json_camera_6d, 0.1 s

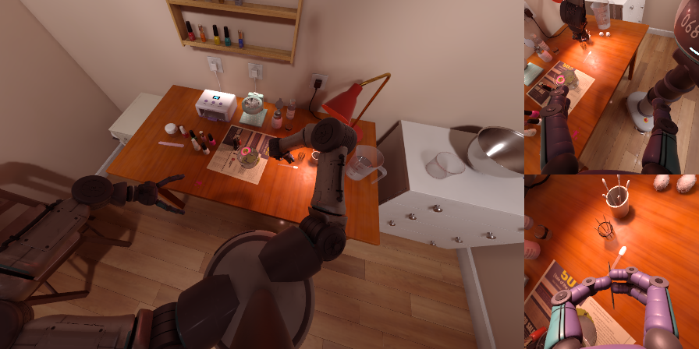R 124 -82 777, 41 7 91, 39 89 -24, 0, tips 0 -6 83, 8 4 84, -8 4 84. L -222 53 477, 74 8 67, 16 94 -29, 83, tips 0 50 96, 8 -49 97, -8 -49 97. Camera 791, 0 -46 -89
{"right": {"position": [0.124, -0.082, 0.777], "rotation": [0.825, -0.457, -0.333, 0.393, 0.887, -0.243], "gripper": 0.000, "thumb": [0.000, -0.006, 0.083], "index": [0.008, 0.004, 0.084], "middle": [-0.008, 0.004, 0.084]}, "left": {"position": [-0.222, 0.053, 0.477], "rotation": [0.653, -0.320, -0.686, 0.157, 0.944, -0.290], "gripper": 0.083, "thumb": [0.000, 0.050, 0.096], "index": [0.008, -0.049, 0.097], "middle": [-0.008, -0.049, 0.097]}}

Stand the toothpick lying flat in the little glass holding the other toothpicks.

{"right": {"position": [0.161, -0.114, 0.784], "rotation": [0.629, -0.565, -0.533, 0.533, 0.813, -0.233], "gripper": 0.000, "thumb": [0.000, -0.003, 0.081], "index": [0.008, 0.001, 0.082], "middle": [-0.008, 0.001, 0.082]}, "left": {"position": [-0.222, 0.053, 0.477], "rotation": [0.653, -0.320, -0.686, 0.157, 0.944, -0.290], "gripper": 0.083, "thumb": [0.000, 0.050, 0.096], "index": [0.008, -0.049, 0.097], "middle": [-0.008, -0.049, 0.097]}}
